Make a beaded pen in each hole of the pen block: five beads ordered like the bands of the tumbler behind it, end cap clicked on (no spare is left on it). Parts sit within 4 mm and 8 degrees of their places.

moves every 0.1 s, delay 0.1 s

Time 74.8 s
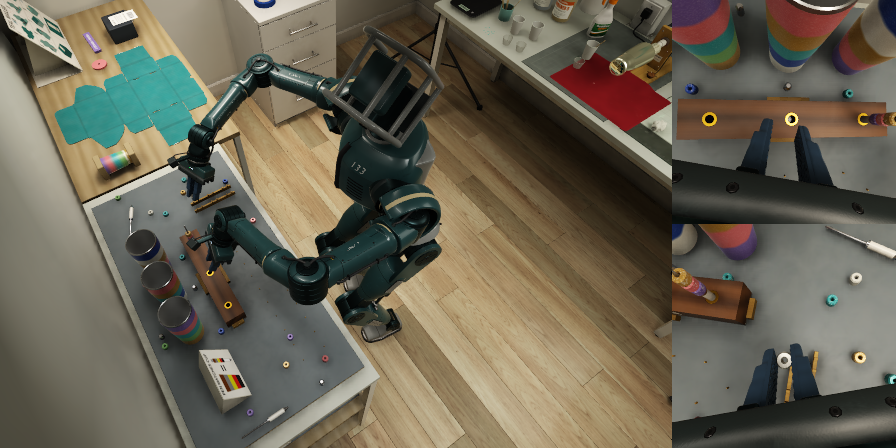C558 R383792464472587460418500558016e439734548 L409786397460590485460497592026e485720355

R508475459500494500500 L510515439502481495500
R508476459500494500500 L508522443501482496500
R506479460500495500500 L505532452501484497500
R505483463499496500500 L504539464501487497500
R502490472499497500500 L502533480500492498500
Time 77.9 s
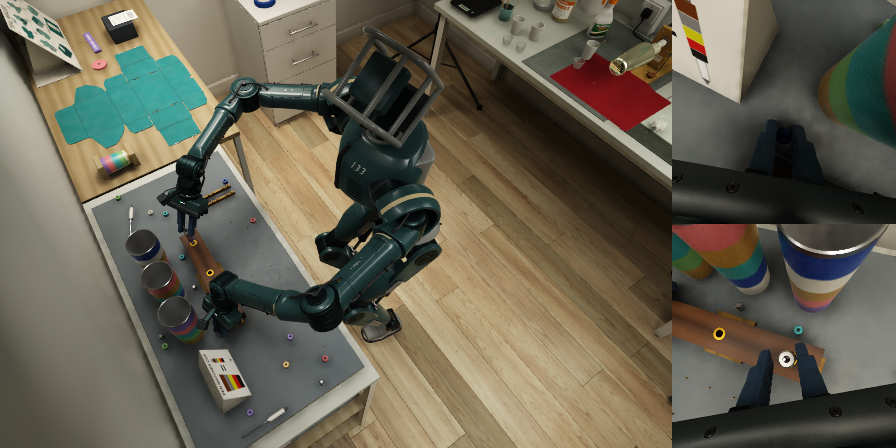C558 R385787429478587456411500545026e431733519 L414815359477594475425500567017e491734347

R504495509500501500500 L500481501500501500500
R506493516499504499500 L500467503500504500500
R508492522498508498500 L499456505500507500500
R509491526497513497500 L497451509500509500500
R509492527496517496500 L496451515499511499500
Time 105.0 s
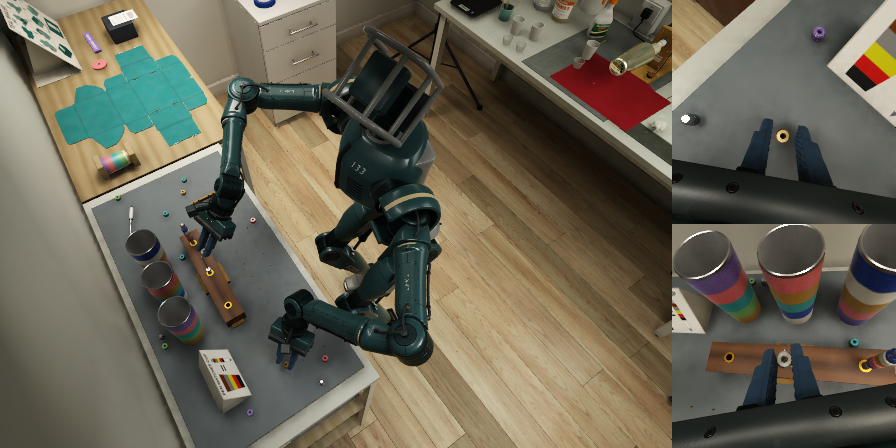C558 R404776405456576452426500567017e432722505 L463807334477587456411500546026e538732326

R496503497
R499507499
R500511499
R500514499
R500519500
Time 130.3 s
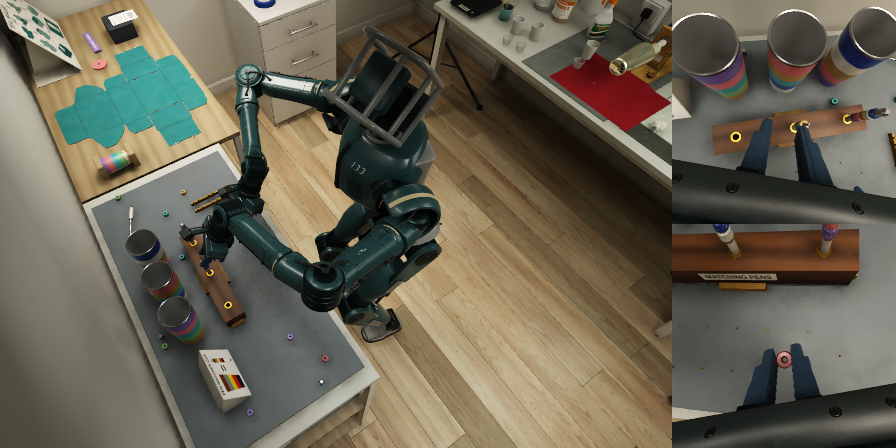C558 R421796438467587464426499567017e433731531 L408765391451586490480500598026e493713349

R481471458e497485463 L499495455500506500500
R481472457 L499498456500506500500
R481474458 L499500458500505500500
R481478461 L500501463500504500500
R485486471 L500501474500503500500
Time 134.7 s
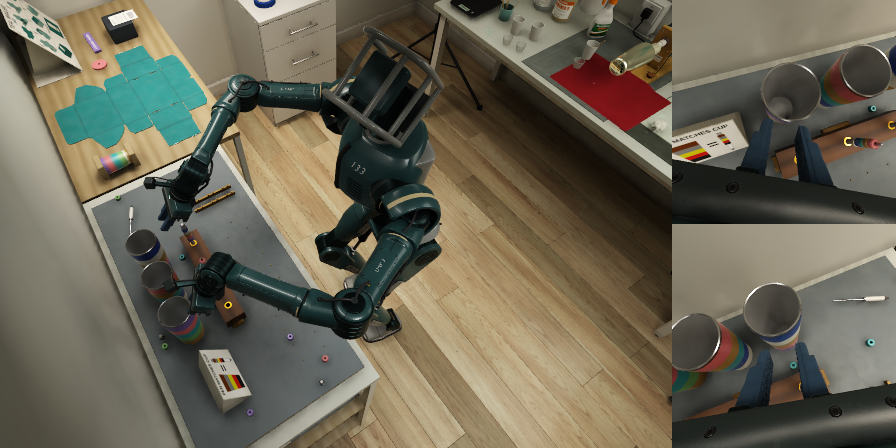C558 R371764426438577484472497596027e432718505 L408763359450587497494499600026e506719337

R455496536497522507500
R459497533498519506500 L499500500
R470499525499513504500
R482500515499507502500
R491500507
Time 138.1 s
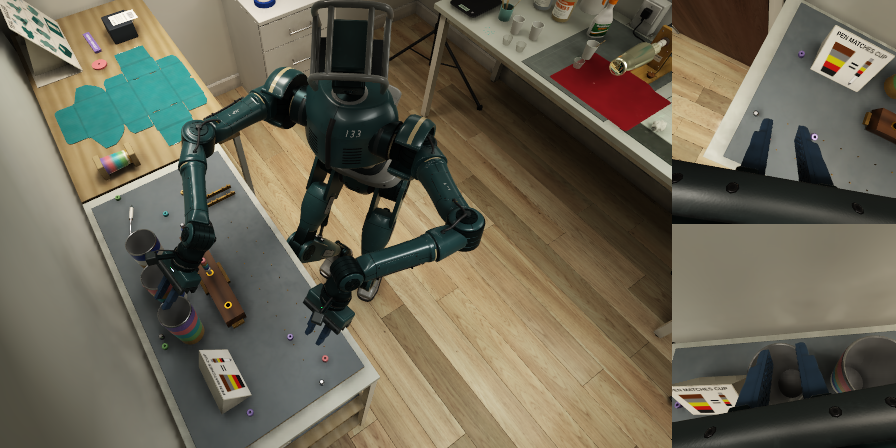C558 R389763361447571453433500575027e407720460 L487763338465587464427499568026e574719390

B500496510
hold
hold
hold
hold
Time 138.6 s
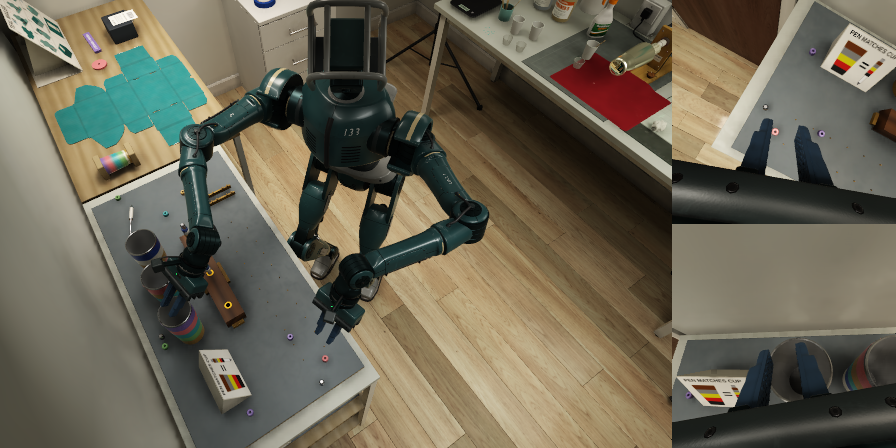C558 R393763357449571451431500572027e406720457 L491763339467587463424499566026e576719394

R498502503500500500540
R496504505500501500540
R496508504500502500540
R499510502500501500540
R500507501500500500540
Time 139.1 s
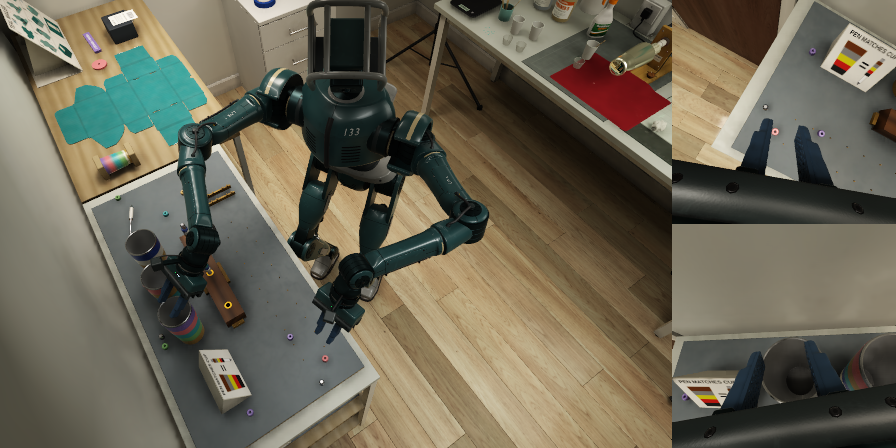C558 R392764359449571452432500573050e405721458 L491763339467587463424499566026e576719394

R499502500500500500540
R500500500500500500538
hold
R500500500
hold
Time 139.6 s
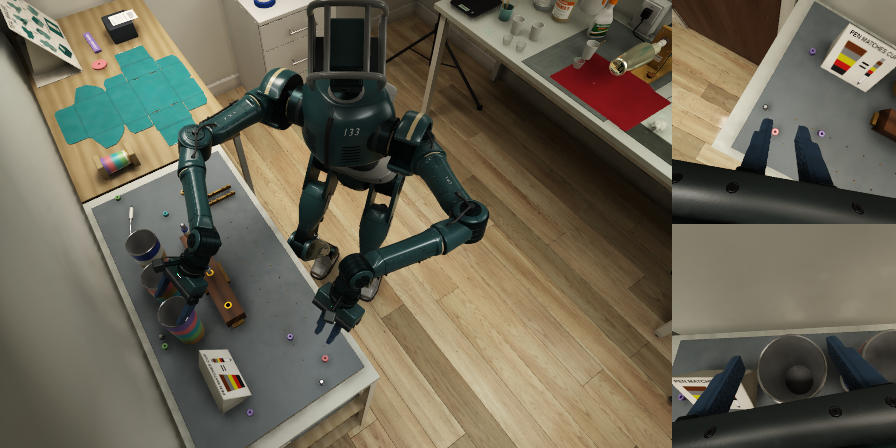C558 R392766359449571452432500573099e405722458 L491763339467587463424499565026e576719394

hold
hold
R499507500
R498514500
R498521499500501501500
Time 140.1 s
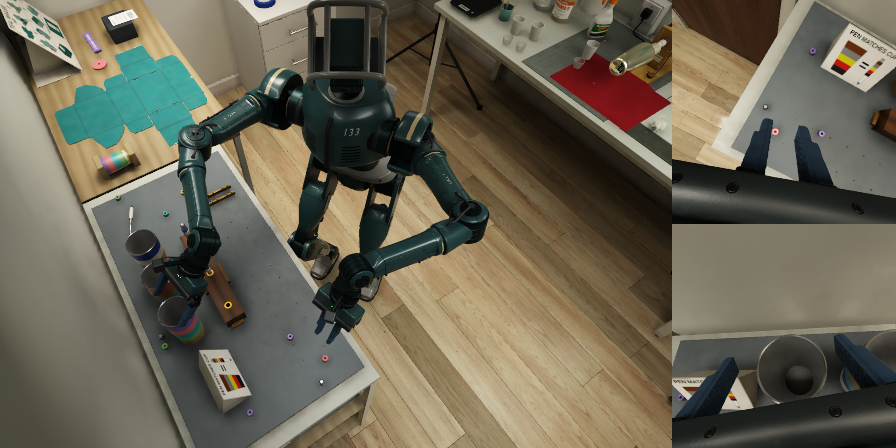C558 R392767359449571451432500573106e404722458 L491763339467587463424499565026e576719394

R499525499
R500526500
R500524500
R500517500
R500510500
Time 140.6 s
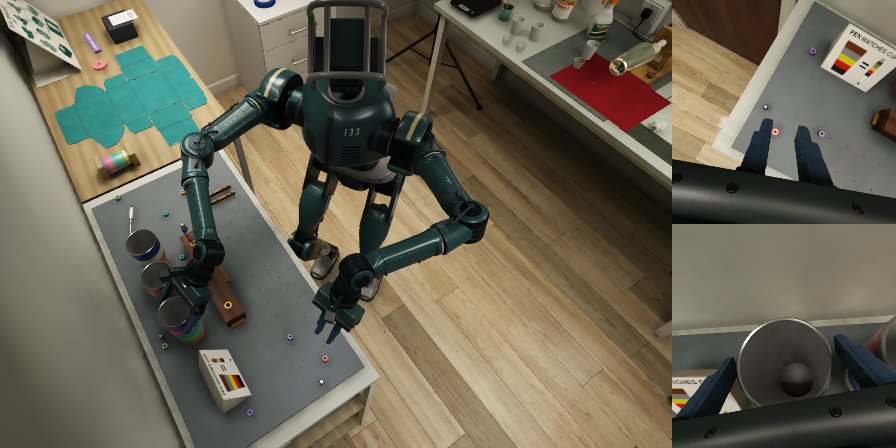C558 R391781359448570452432500574106e405729457 L491763339467587463424499565026e576719394

hold
hold
R500500500500500500472
R500500500
hold
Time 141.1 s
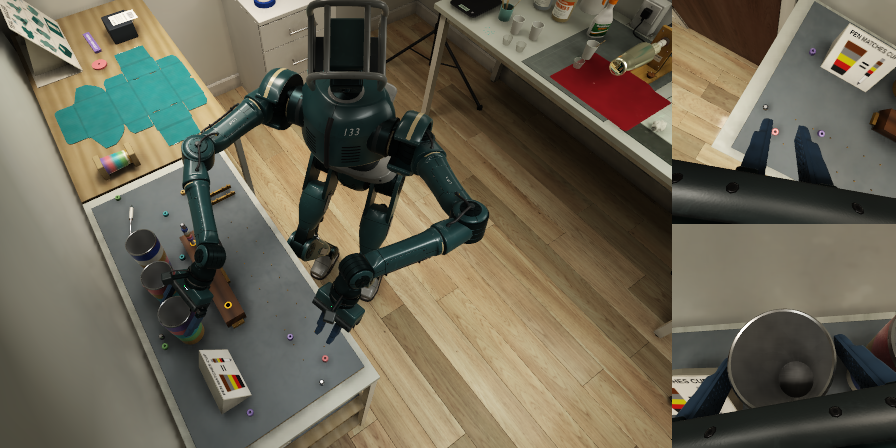C558 R391783359448570452432500574103e405730457 L491763339467587463424499565026e576719394

hold
hold
hold
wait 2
R500492500
R500481500
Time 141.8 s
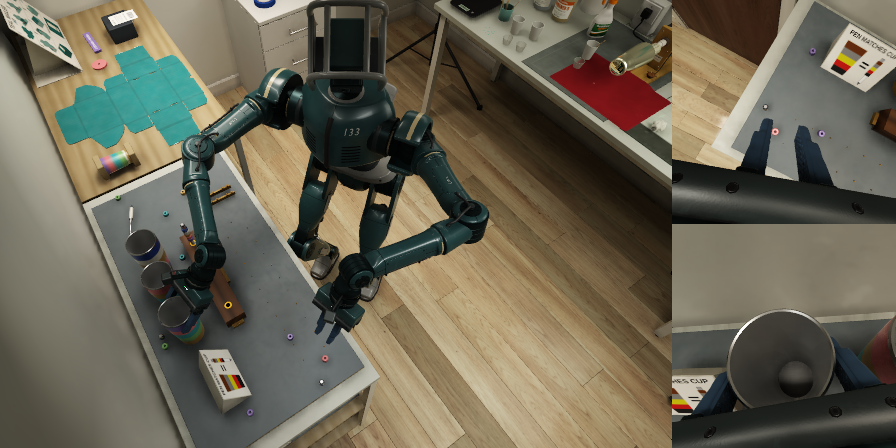C558 R391783359448570452432500574084e405729457 L491763339467587463424499565026e576719394

R500465500
R501455501
R500448500
R500447500500500500500
R501448500
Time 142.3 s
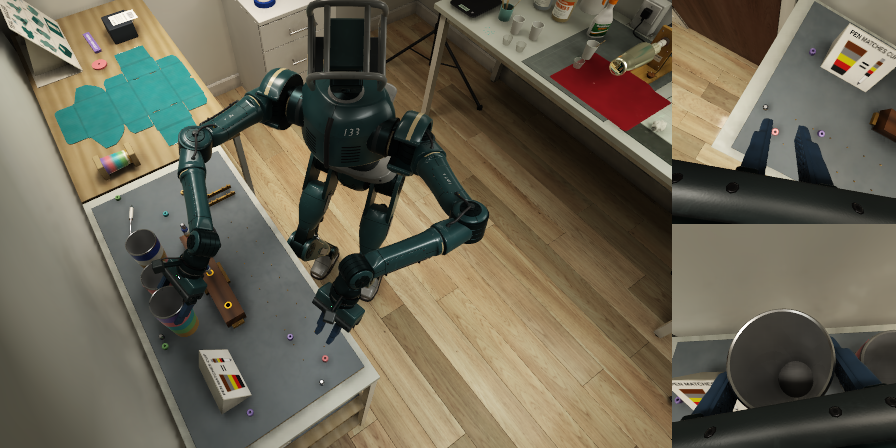C558 R391761359448571452432500574084e405719458 L491763339467587463424499565026e576719394

R501449500
R500451500
R500455500
R500467500
R500479500
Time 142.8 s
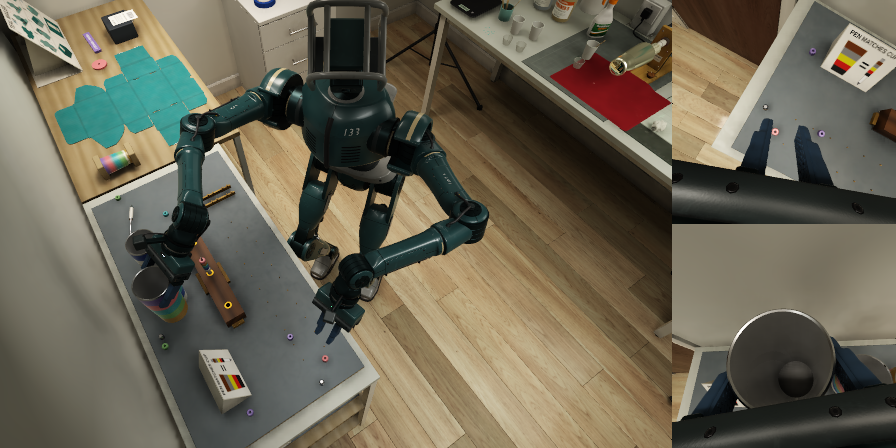C558 R391737359448571452432500573084e410710458 L491763339467587463424499565026e576719394

R500490499
R500497500
hold
hold
hold
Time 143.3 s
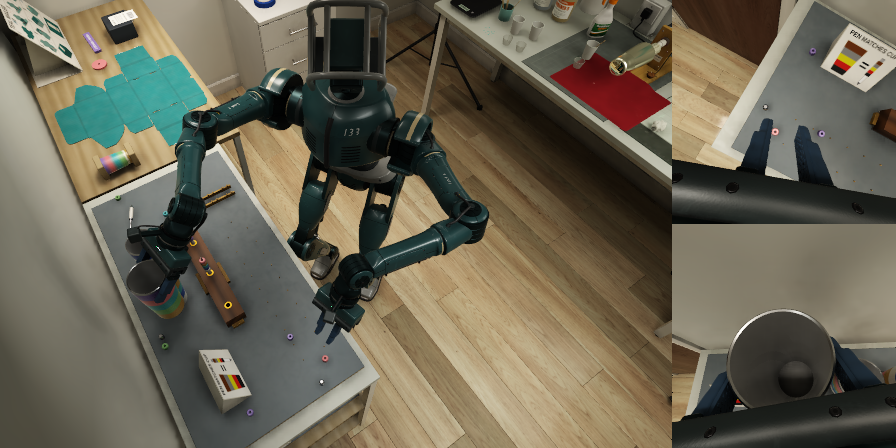C558 R391732359448571452432500573084e412708458 L491763339467587463424499565026e576719394

B500501495
B500504487
B500506478
B501508469
B501511460
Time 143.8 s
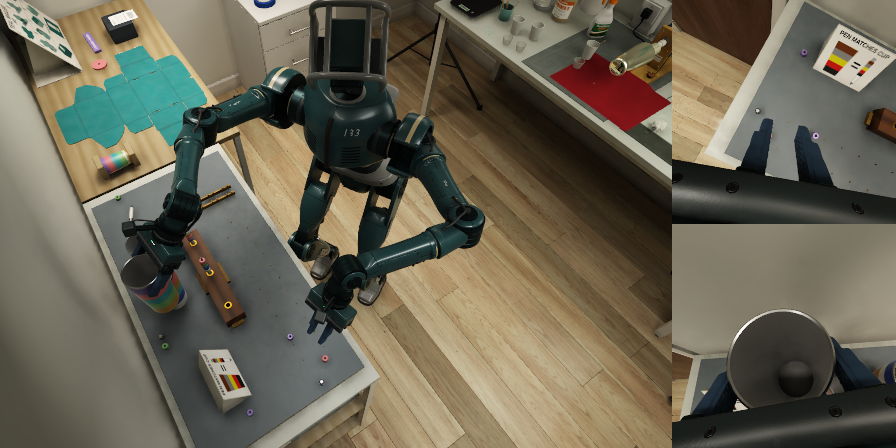C558 R386732364445571455436499577084e411708461 L485763339465587464428499569026e574719391

B501513452
B501515445
B501516439
B501518434
B501519428
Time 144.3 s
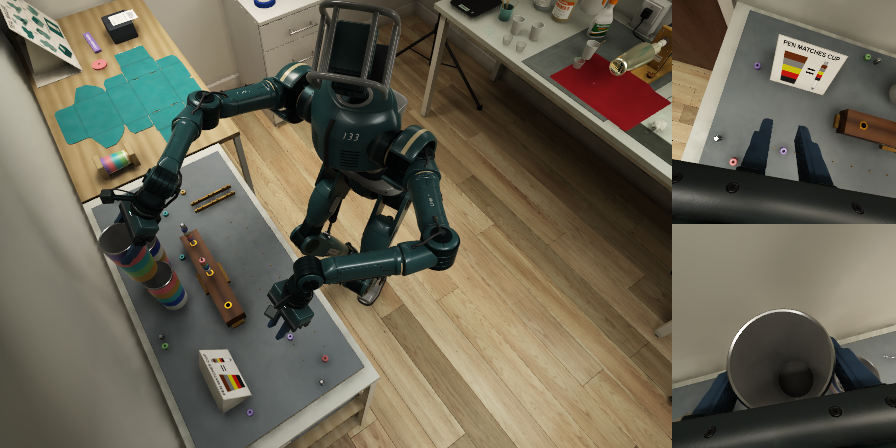C558 R366732388437571467453500588084e411708476 L458763343458587472443499582026e557719377

B502520425
B502520422
B502521421
B502521421
B502521421
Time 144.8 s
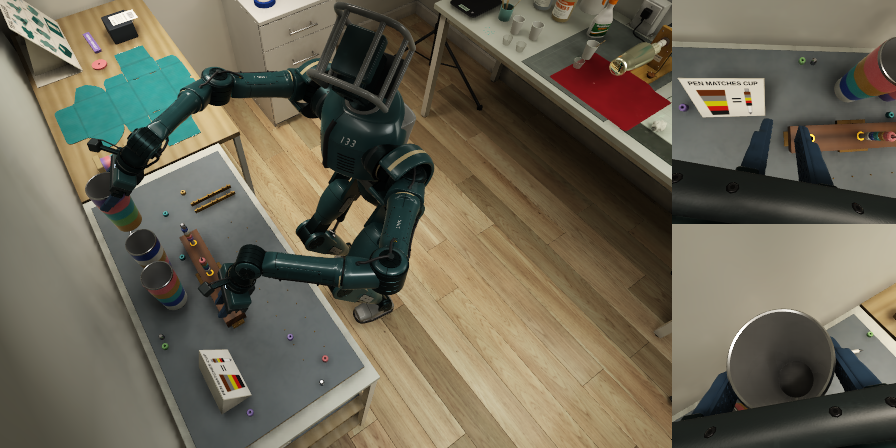C558 R348732429430571487481500598084e416708500 L422763359452587486470499595026e527719362

B501521423
B501520425
B502519429
B502517434
B501516440
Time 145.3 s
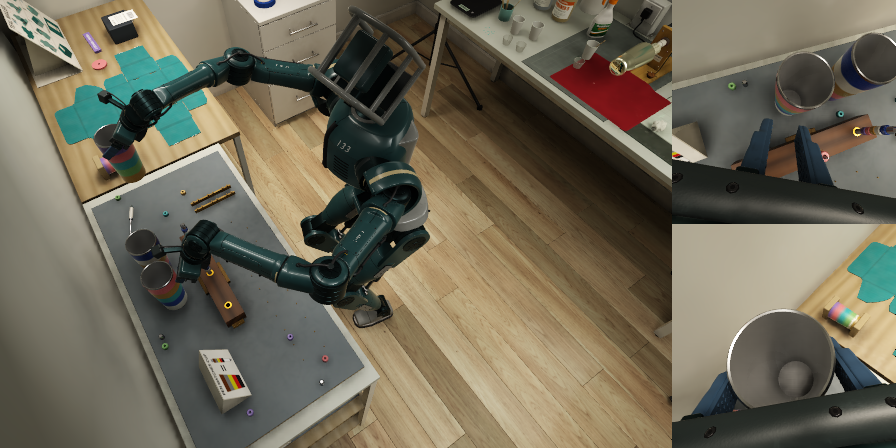C558 R342732475430571509512500599084e431708524 L392763386450587501501499600026e489719356

B501514446
B501513453
B500511461
B500508469
B500505478
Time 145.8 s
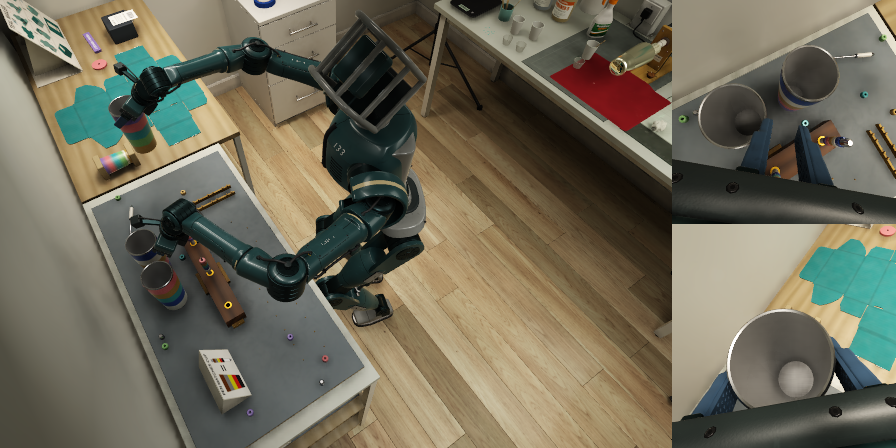C558 R345732499432571520528500596084e440708532 L380763403451587509517499599026e472719358

B500503487
hold
hold
hold
hold
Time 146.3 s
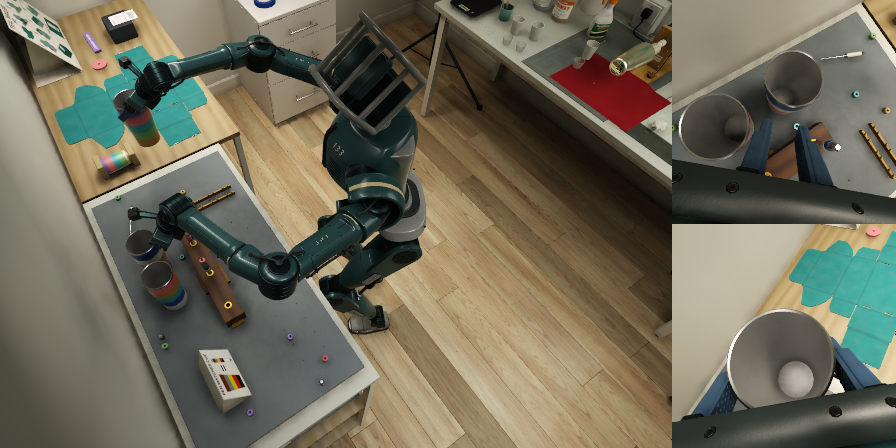C558 R346732504433571522531500595084e443708534 L378763407451587511520499598026e467719359

L499499493
L498498483500501501500
L497499470501502502500
L495500459501503502500
L494501453501504502500
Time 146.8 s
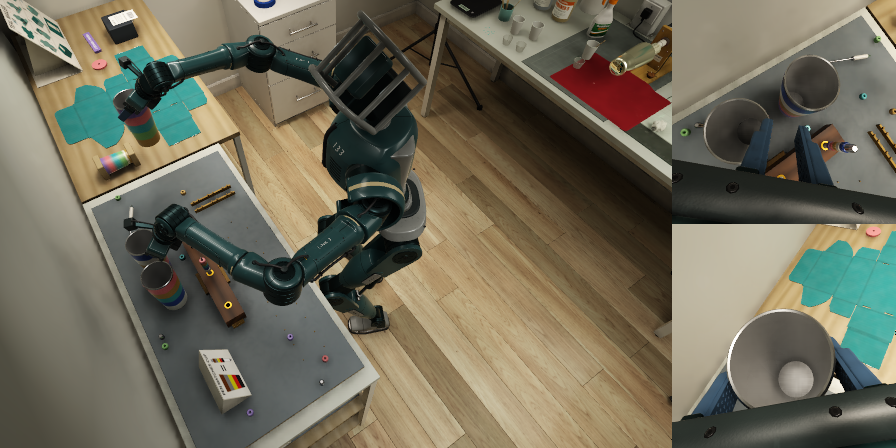C558 R346732504433571522531500595084e443708534 L376763394450585513523499597026e471722355

L494503452501505503500
L494507453501505504500
L494512455501505504500
L494520458501506504500
L495528462501506504500
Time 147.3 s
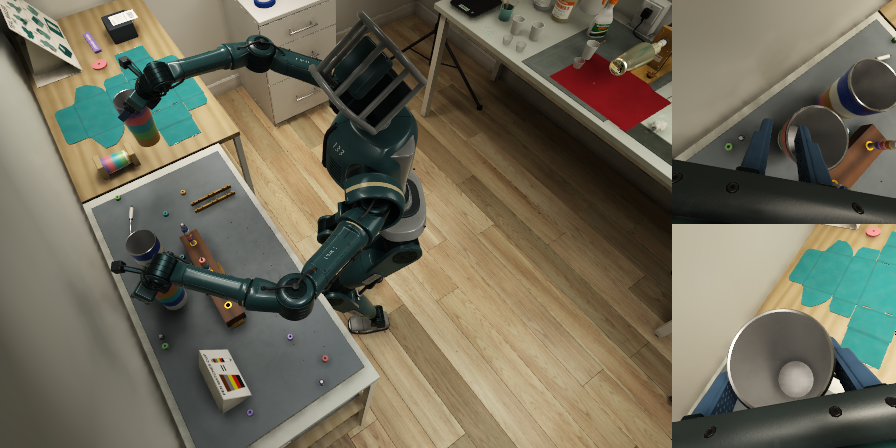C558 R346732504433571522531500595084e443708534 L373769369446582520533499594026e477729349

L496535469500505503500
L497541477500505503500
L497545485501505504500
L498546491501504504500e498519502
L499545495501504503500
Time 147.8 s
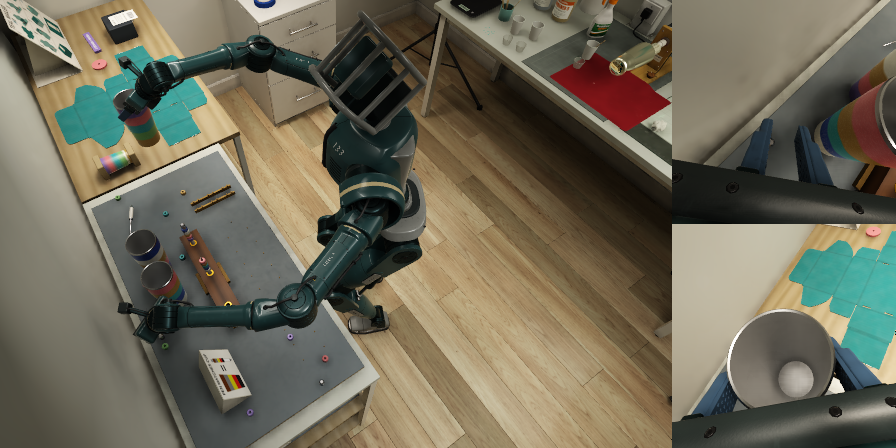C558 R346732504433571522531500595084e443708534 L371789358444578526541499591026e477738349

L500541497500503502500
L500530499500502501500
L500518500500501501500
L500508500
L500502500
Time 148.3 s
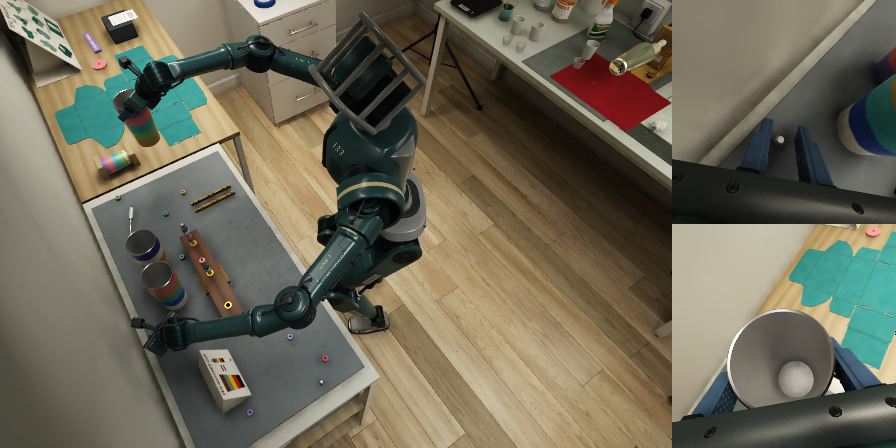C558 R346732504433571522531500595084e443708534 L371806357443577529545500589026e475747352

hold
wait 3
L501499499
hold
hold
hold
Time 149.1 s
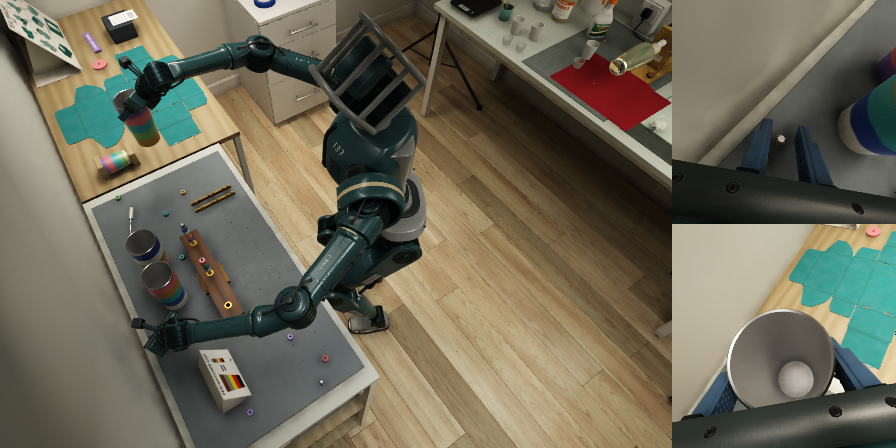C558 R346732504433571522531500595084e443708534 L371806357443577529545500589026e475747352

L500506500
L500513500
L500516500
L500515501
L501511501
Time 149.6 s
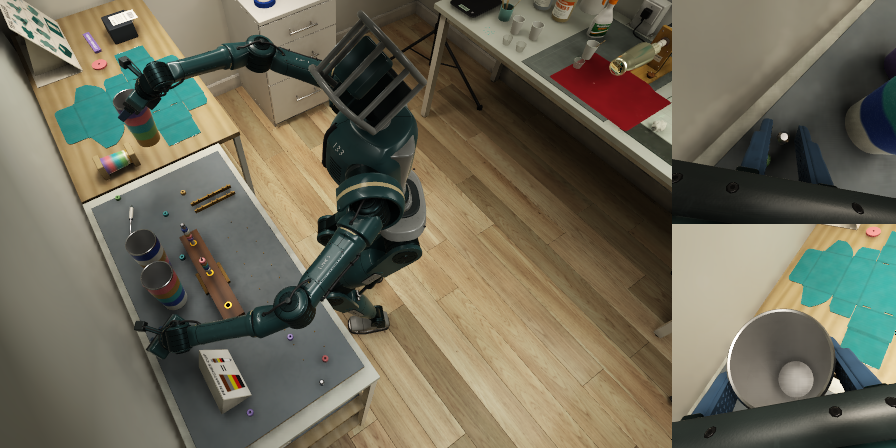C558 R346732504433571522531500595084e443708534 L371811357443577529545500589026e474749353

L501505500
hold
L500500500
L500500500500501500474
hold
hold
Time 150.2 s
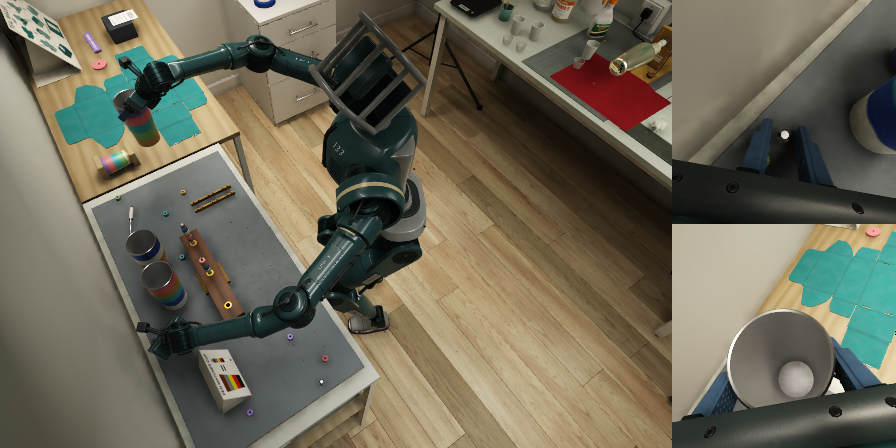C558 R346732504433571522531500595084e443708534 L371814357443577529546500589021e474751354

hold
hold
hold
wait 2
L500491500
L500479500
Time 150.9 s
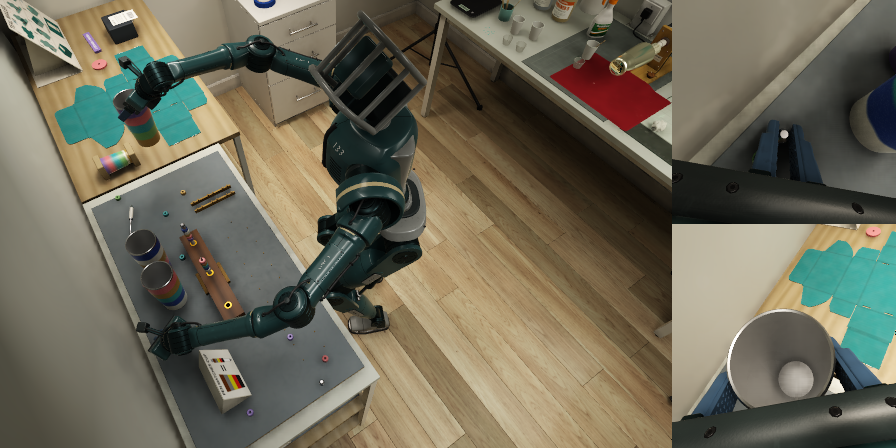C558 R346732504433571522531500595084e443708534 L371812357443577529546500589013e474750353

L501465499
L501454500
L501448501
L502446503
L504448509
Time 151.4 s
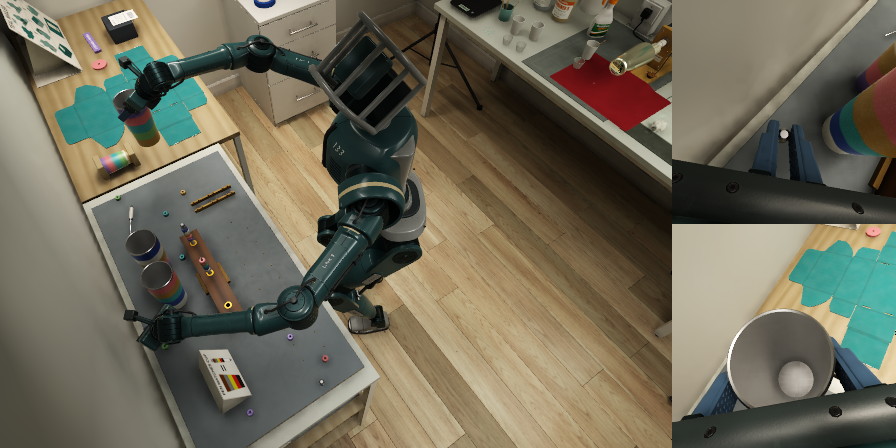C558 R346732504433571522531500595084e443708534 L371790357443577529546500589013e477742350

L506450517
L509456526500501500500e509479495
L511464535
L513474542500501499500
L515482547500502499500
